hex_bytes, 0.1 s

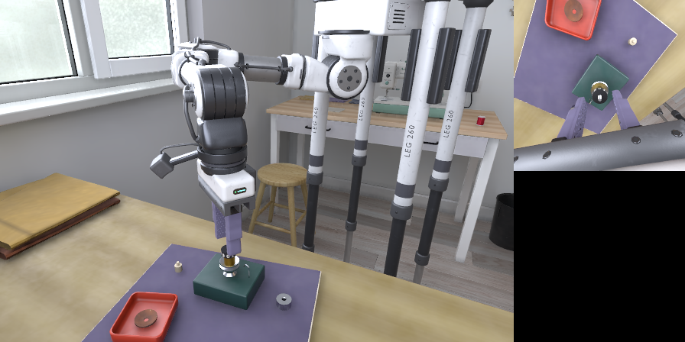R -47 293 437, 1 100 0, -45 0 89, 40. Camera 399, 0 38 92, 100 0 0

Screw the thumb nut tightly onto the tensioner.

7BA79F7E2800800800A1C
